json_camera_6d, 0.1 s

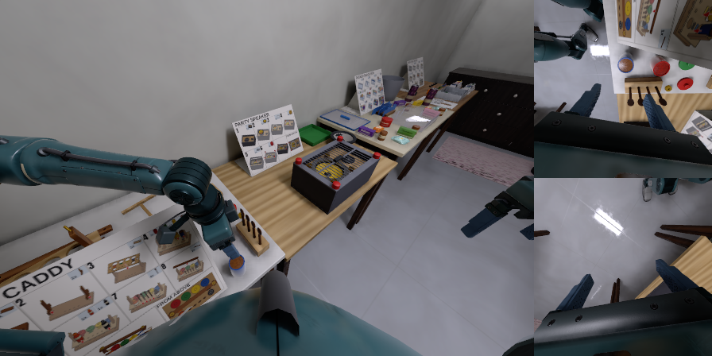R 474 109 361, 0 74 67, -100 -3 3, 110. L -92 148 435, 16 68 71, -40 -62 68, 75. Base. Camera 607, 0 -74 -67
{"right": {"position": [0.474, 0.109, 0.361], "rotation": [-0.040, 0.673, -0.738, -0.999, -0.026, 0.030], "gripper": 0.110}, "left": {"position": [-0.092, 0.148, 0.435], "rotation": [-0.903, 0.393, -0.173, -0.398, -0.615, 0.681], "gripper": 0.075}, "base": [0.000, 0.000, 0.000]}

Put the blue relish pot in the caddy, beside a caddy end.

{"right": {"position": [0.474, 0.109, 0.361], "rotation": [-0.040, 0.673, -0.739, -0.999, -0.027, 0.030], "gripper": 0.110}, "left": {"position": [-0.091, 0.196, 0.476], "rotation": [-0.902, 0.396, -0.170, -0.397, -0.612, 0.684], "gripper": 0.075}, "base": [0.000, 0.000, 0.000]}
